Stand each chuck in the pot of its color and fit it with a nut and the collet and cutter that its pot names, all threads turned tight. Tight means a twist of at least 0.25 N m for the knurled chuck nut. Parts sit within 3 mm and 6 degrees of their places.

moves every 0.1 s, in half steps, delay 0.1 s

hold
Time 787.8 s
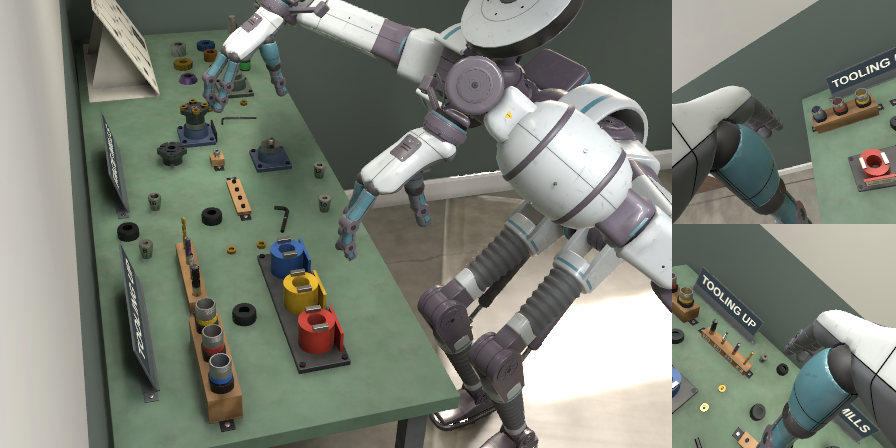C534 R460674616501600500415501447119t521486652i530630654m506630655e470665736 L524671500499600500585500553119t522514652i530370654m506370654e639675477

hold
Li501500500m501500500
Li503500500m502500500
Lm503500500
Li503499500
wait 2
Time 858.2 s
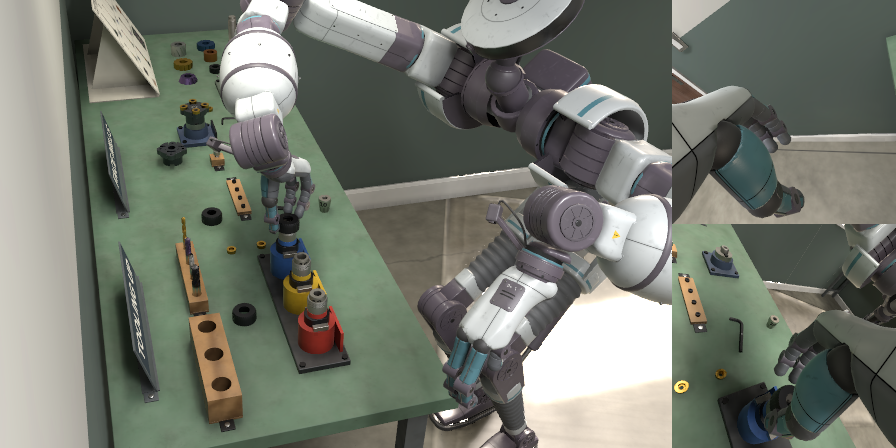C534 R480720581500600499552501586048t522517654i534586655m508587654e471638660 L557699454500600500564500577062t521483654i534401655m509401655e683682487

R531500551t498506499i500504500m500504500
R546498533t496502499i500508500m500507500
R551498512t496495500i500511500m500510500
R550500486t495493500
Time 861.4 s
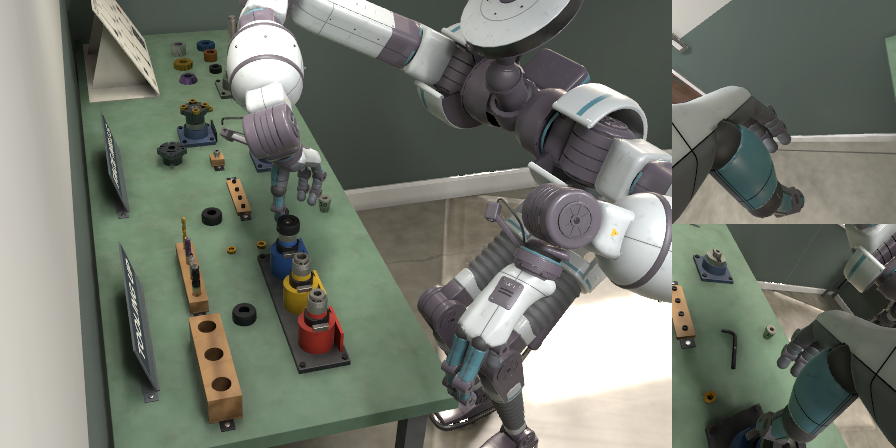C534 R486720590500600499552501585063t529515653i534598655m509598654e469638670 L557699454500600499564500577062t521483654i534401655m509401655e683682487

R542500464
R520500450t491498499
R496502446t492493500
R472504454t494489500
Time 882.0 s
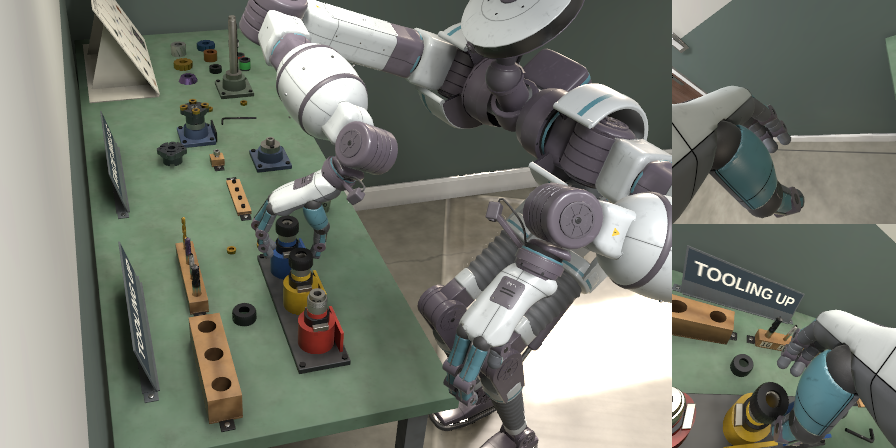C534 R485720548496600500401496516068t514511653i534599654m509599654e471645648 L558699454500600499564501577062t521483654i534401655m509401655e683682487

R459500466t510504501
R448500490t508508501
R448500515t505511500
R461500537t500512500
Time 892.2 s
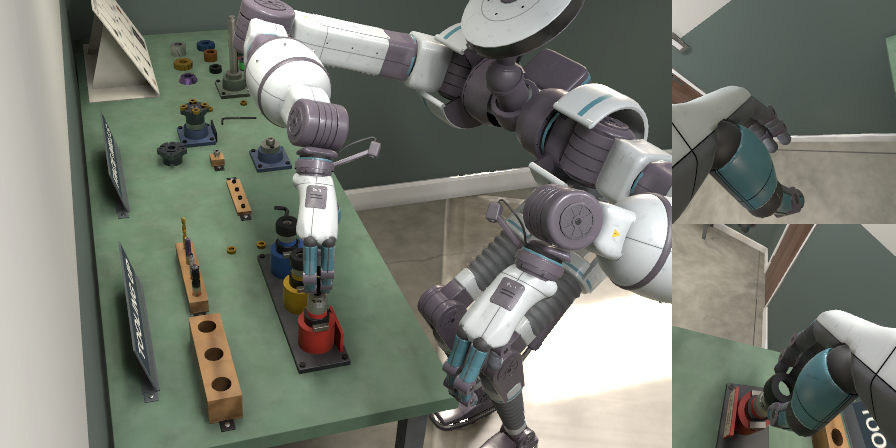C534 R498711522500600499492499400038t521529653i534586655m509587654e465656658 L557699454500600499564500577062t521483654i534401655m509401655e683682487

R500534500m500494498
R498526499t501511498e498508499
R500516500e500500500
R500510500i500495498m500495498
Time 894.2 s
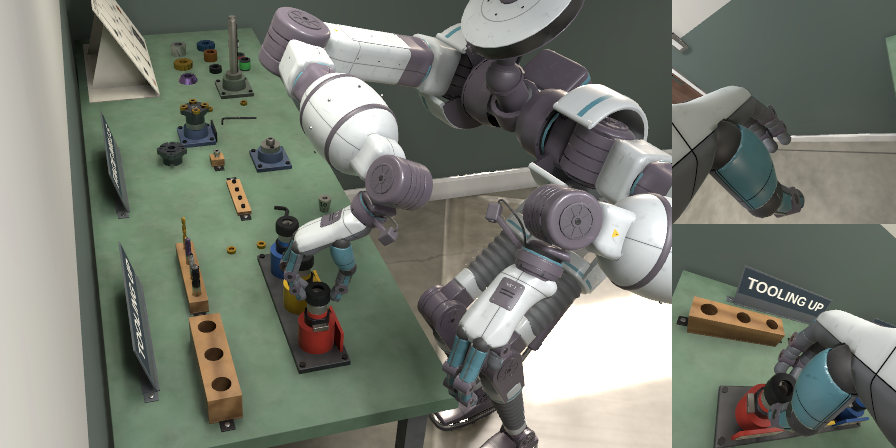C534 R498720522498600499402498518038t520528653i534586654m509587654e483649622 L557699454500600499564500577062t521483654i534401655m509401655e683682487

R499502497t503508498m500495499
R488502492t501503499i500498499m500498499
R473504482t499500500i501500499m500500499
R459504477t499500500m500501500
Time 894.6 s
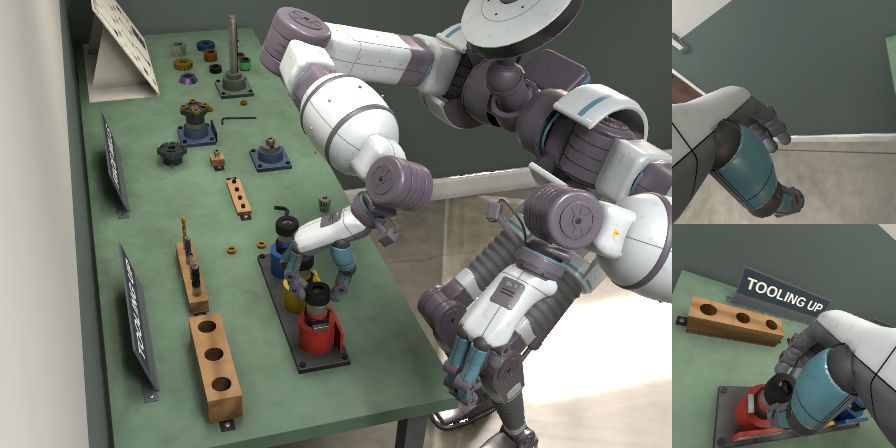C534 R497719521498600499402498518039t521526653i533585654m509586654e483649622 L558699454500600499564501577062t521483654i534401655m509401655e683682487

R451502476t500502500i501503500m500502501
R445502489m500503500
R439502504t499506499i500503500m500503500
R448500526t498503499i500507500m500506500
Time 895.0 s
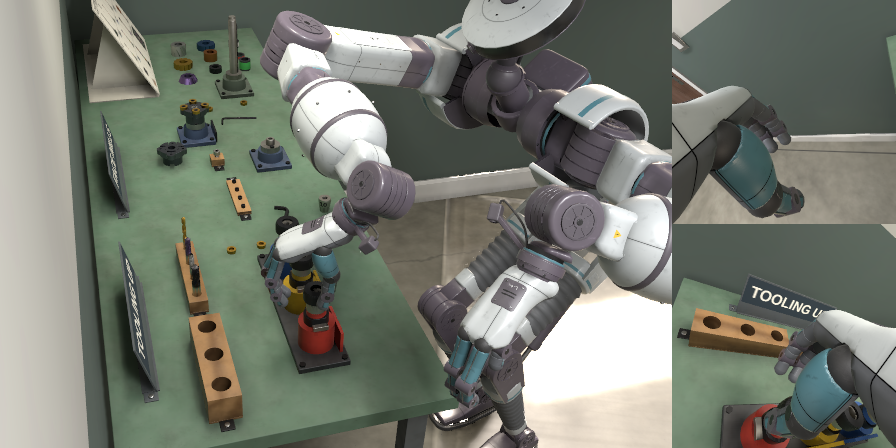C534 R487720517498600500402498518047t523520654i534587654m509588654e482651622 L558699454500600499564500577062t521483654i534401655m509401655e683682487

R464498542t497496499i500510501m500509501e476490543
R489498549t497493500i500509501m500508501e479488541
R512500549t496492500e482488540
R533502539t495492500i499502500m500502500
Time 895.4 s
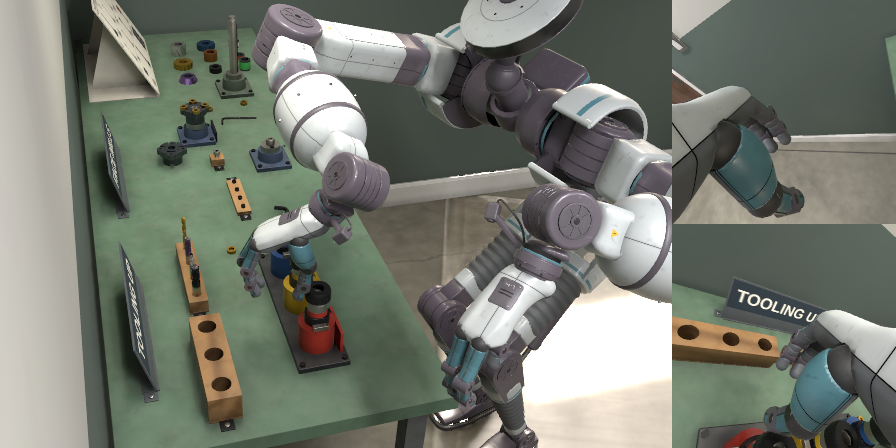C534 R481719525498600499402498519053t524524653i534597655m509597655e478649631 L557699454500600499564500577062t521483654i534401655m509401655e683682487

R549504524t495488500
R556504499t497487500
R553504476t501485500
R536504458t504488500
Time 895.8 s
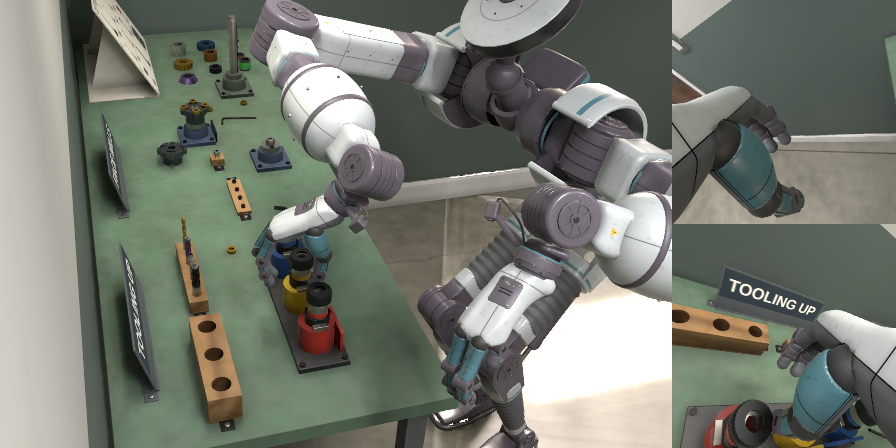C534 R490720529498600499402498518060t514518652i533598655m509598654e479648629 L557699455500600499564500577062t521483654i534401655m509401655e683682487

R514502448t508494501
R488500451t507499501
R467500461t506503501
R455500482t503505500
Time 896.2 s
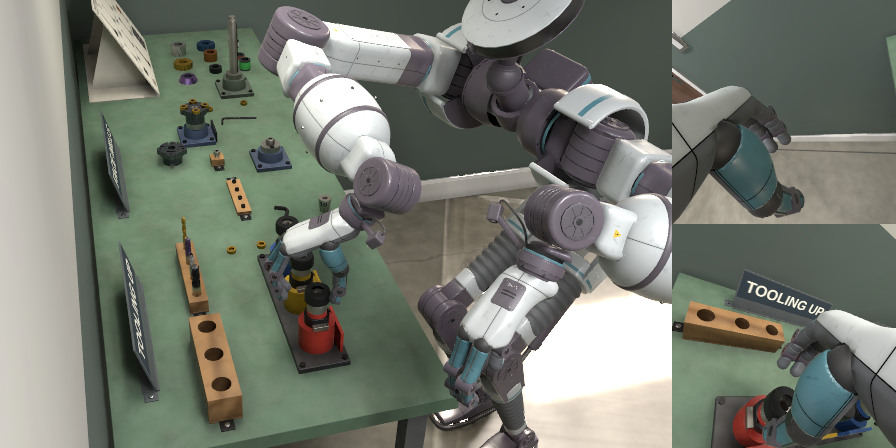C534 R492720520498600500402498518070t521508653i533598655m509598654e483649622 L558699454500600499564500577062t521483654i534401655m509401655e683682487

R451498502t502508500
R458498523t499508500
R469500540t498508500
R491500550t495507500
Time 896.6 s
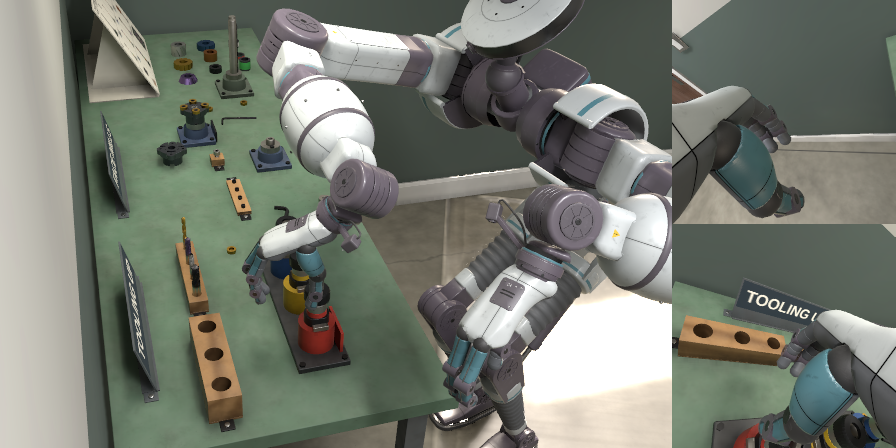C534 R483720519498600500402498518066t527513653i533598655m509599654e481650624 L557699454500600499564500577062t521483654i534401655m509401655e683682487

R511502553t492504500
R534502542t490500500
R551502524t490494500
R558504499t493490500
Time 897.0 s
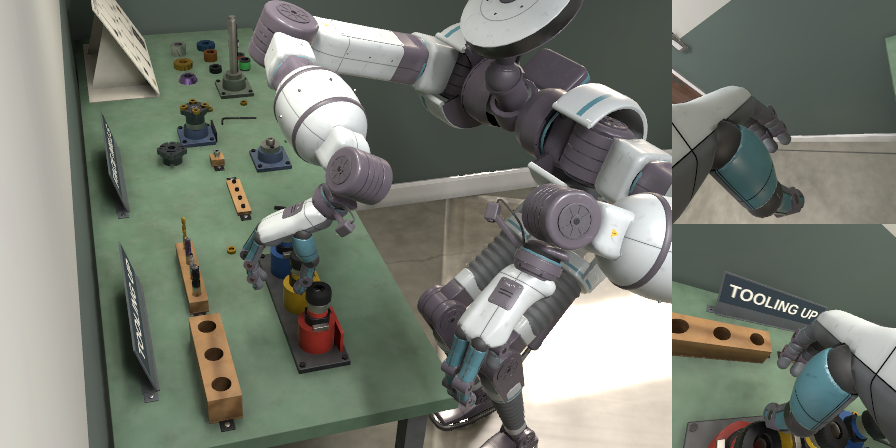C534 R484720529498600499402498519050t521528652i533598655m509599654e477649632 L557699454500600499564500577062t521483654i534401655m509401655e683682487

R553504476t498487501
R536504458t503486501
R512502447t507489501
R488502449t510495501
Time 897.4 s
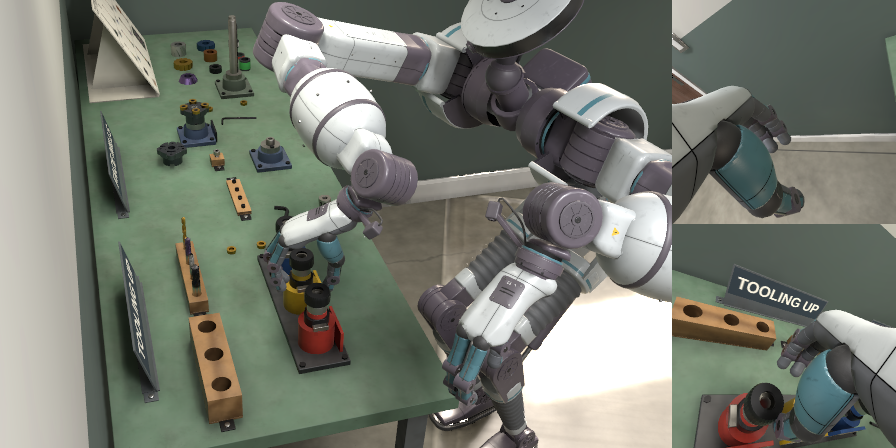C534 R493720526498600499402498518062t511516652i533598655m509599654e480649627 L558699454500600499564501577062t521483654i534401655m509401655e683682487

R467500461t510500501
R454498481t509504501
R450498503t505507501
R457500525t502508500
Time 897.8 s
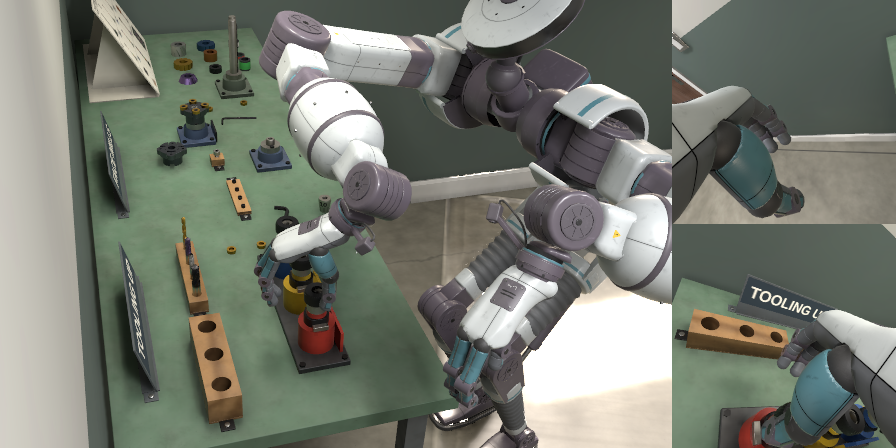C534 R486720517498600500402498518069t525510653i533598655m509599654e482651622 L557699454500600499564500577062t521483654i534401655m509401655e683682487

R470500542t499508500e477492541
R491500550t496506499e478488545
R514500551t493503500e482488540
R535502540t491499500e492488523
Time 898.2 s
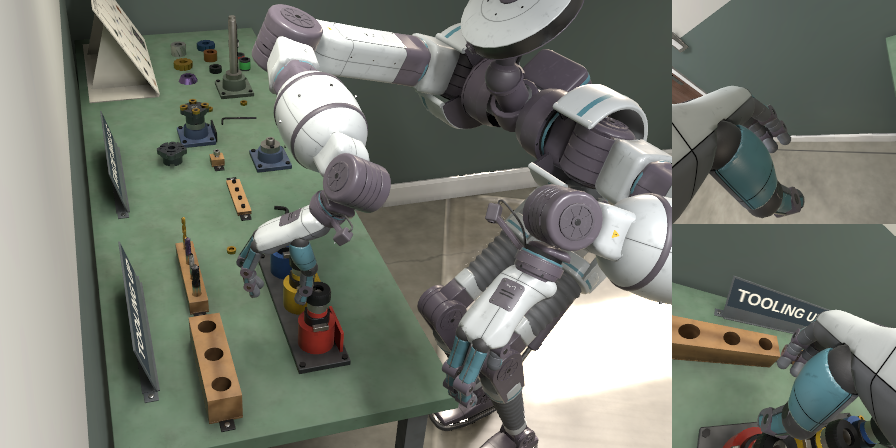C534 R481720524498600499402498519058t530520653i533598655m509599654e479650629 L557699454500600499564500577062t521483654i534401655m509401655e683682487

R551504522t490493500e501494503
R558504497t492489500
R556504475t497485501
R548504462t502484501
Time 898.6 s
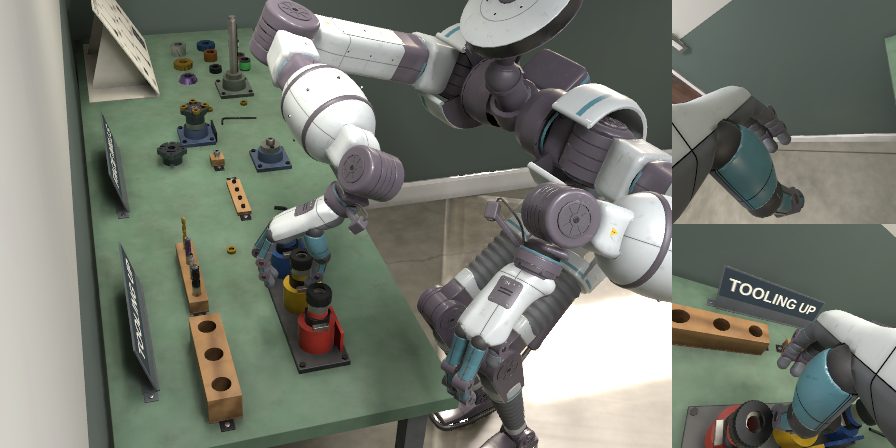C534 R488720529498600499402498519051t516528652i533598655m509599654e478648631 L557699455500600499564500577062t521483654i534401655m509401655e683682487

R538504458t507488501
R523502472t509494501
Rt505502500
Rt503505500
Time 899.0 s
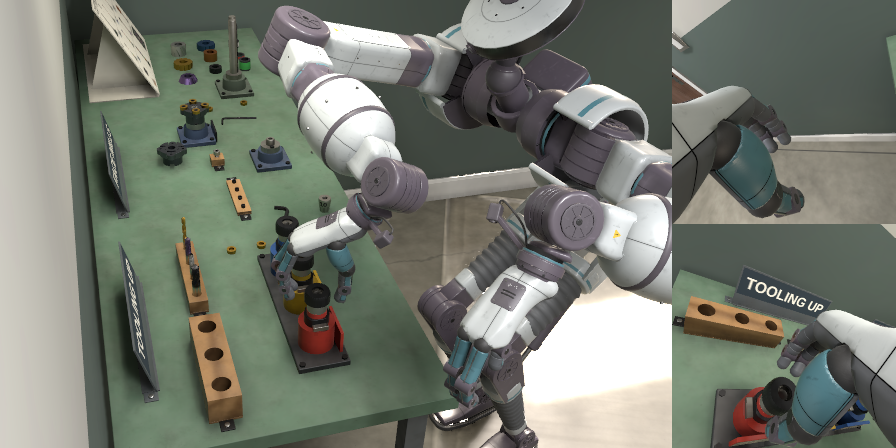C534 R496721522498600500402498518067t518511653i533598655m509599654e483649623 L558699454500600499564500577062t521483654i534401655m509401655e683682487

Rt501506500
R500500500
R488500492
R472500484
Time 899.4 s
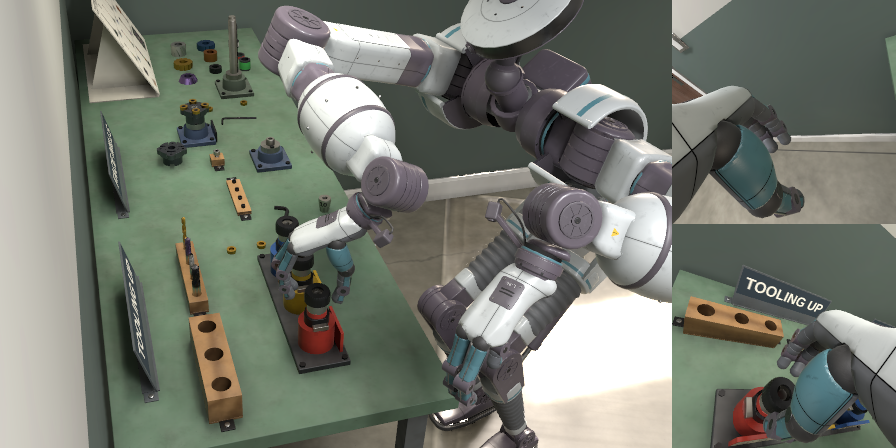C534 R496720522498600499402498518062t521516653i533598655m509599654e483649623 L557699454500600499564500577062t521483654i534401655m509401655e683682487

R462500480
R459500479
R454500492t501506500
R448500509t500509500
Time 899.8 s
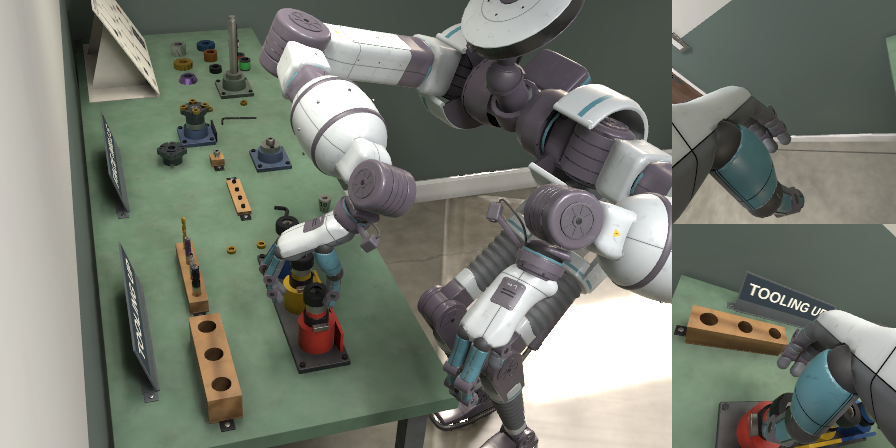C534 R489720518498600500402498518067t523511653i533598655m509599654e483650622 L558699454500600499564500577062t521483654i534401655m509401655e683682487

R455498531t497510500
R470498549t494510499
R498500554t491507499
R522500552t490501499
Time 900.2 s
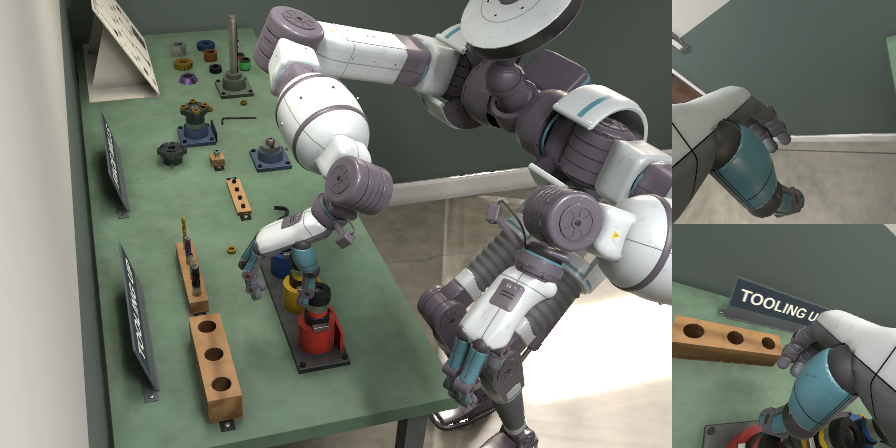C534 R481720523498600499402498519057t528521653i533598655m509599654e479650628 L557699454500600500564500577062t521483654i534401655m509401655e683682487

R542500532t493497500
R554502511t495494500
R551504486t499493501
R542504466t501491501
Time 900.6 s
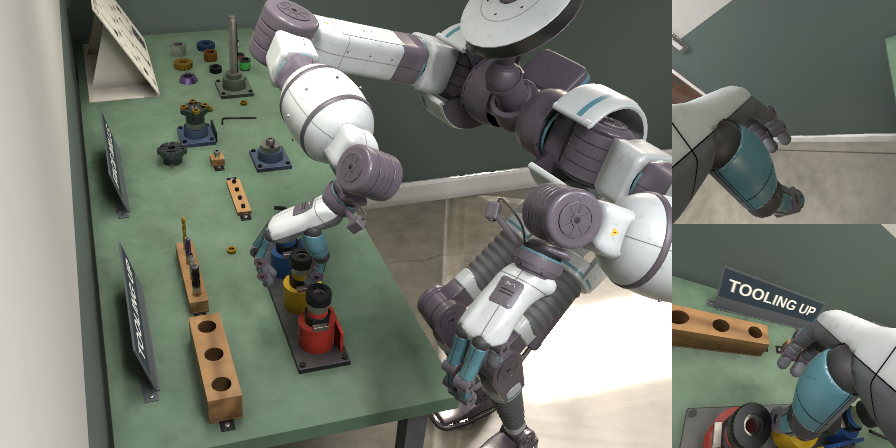C534 R489720530498600499402498518053t516525652i533598655m509599654e478649630 L557699454500600499564500577062t521483654i534401655m509401655e683682487

R522502450t504491501
R499500444t508494501
R474500455t511499501
R453500471t511504501
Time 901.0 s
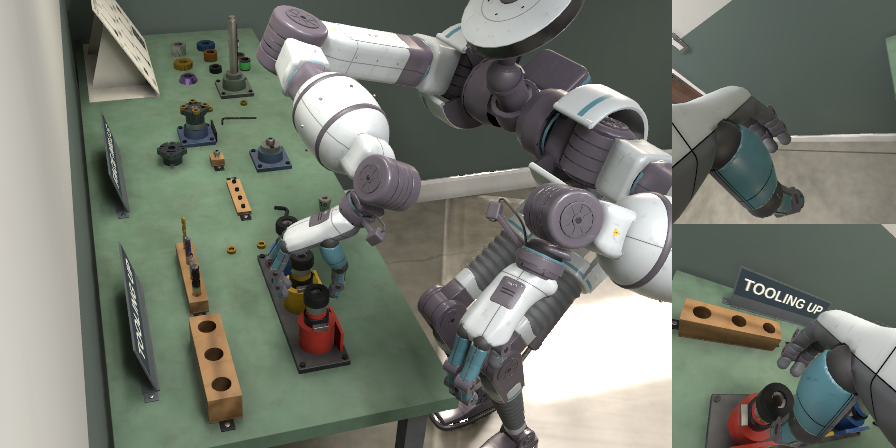C534 R493720520498600500402498517069t515509653i533598655m509599654e483650622 L558699454500600499564501577062t521483654i534401655m509401655e683682487

R446500498t509508500
R448500520t504510500
R464498540t500511500e477492541
R486498552t496510500e477486547
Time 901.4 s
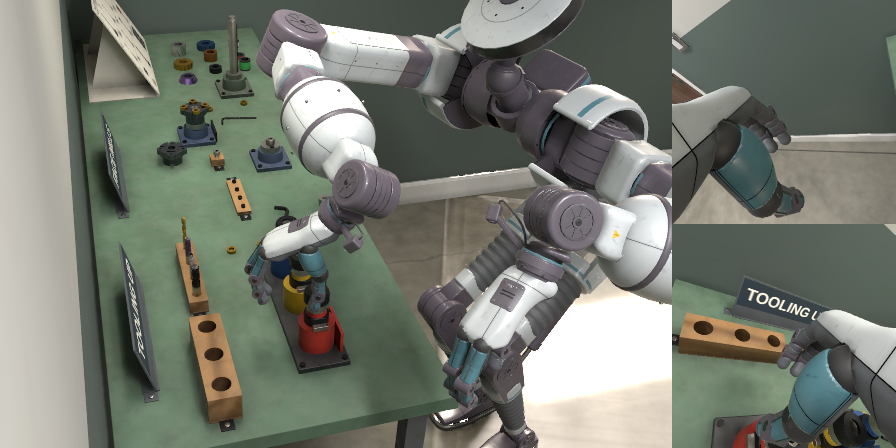C534 R483720519498600500402498518066t529512653i533598655m509599654e481651624 L557699454500600499564500577062t521483654i534401655m509401655e683682487

R513500553t493505500
R535502546t491500500
R551502522t490496500
R558504497t492492500
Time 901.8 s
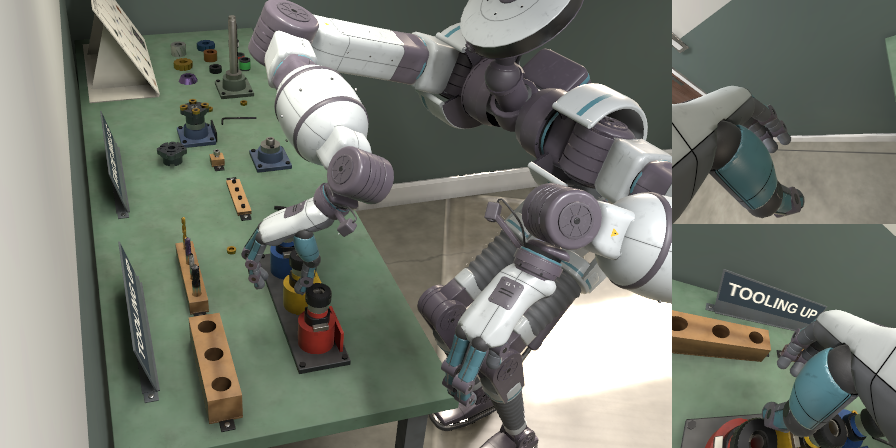C534 R484720530498600499402498519051t526527653i533598655m509599654e477648633 L557699454500600499564500577062t521483654i534401655m509401655e683682487

R552504472t496489500
R536502451t500488501
R508500441t505490501
R482500443t508495501
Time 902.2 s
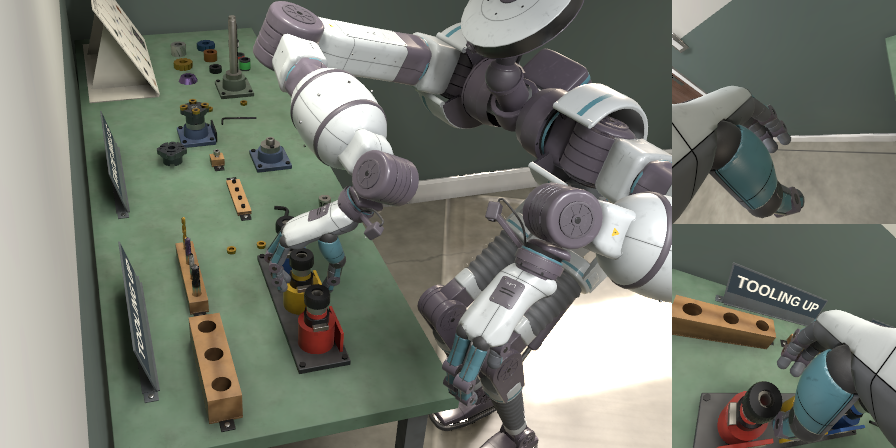C534 R493720526498600499402498518060t512518652i533598655m509599654e481649627 L558699454500600499564500577062t521483654i534401655m509401655e683682487

R458500462t508500500
R443500486t507504500
R444498514t504507500
R455498537t500508500
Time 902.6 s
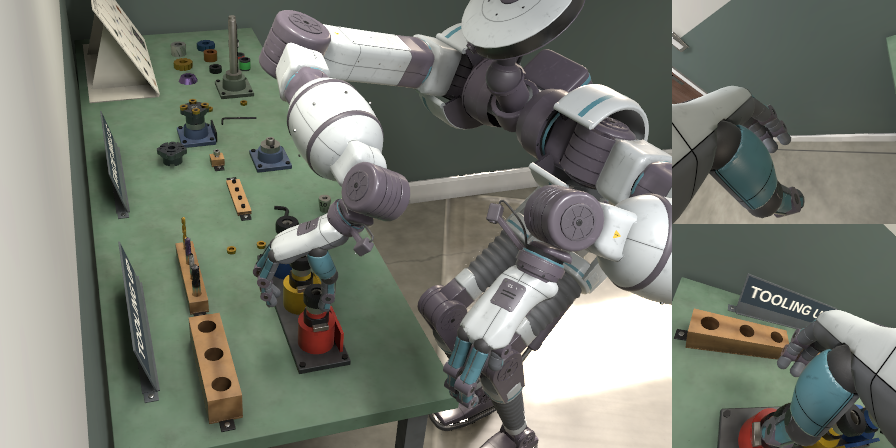C534 R487720517498600500402498518069t524509653i533598655m509599654e483650622 L558699454500600499564500577062t521483654i534401655m509401655e683682487

R478498551t497507500
R502500560t493507500
R527502554t486508500
R546502544
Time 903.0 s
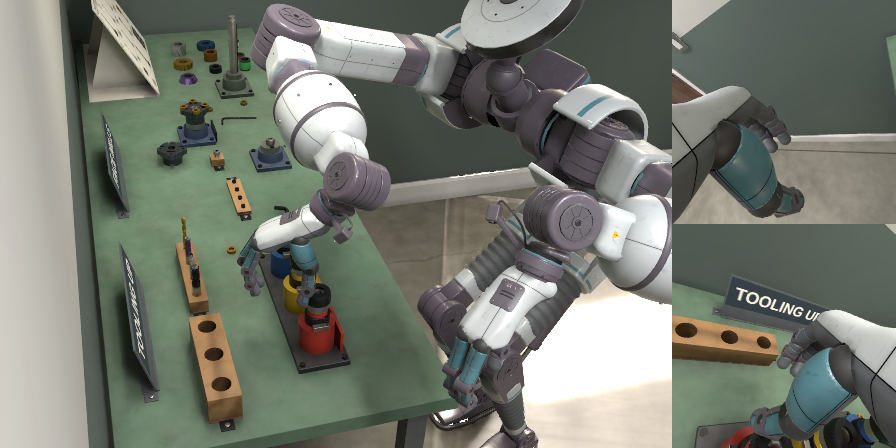C534 R482720525498600498402498520063t542515653i533598655m509599654e478650630 L557699453500600500564500577062t521483654i534401655m509401655e683682487

R560504517t478496501
R564506487t481486501e519494471
R547506457t489485500e529494453
R525506441t496483501e532502446
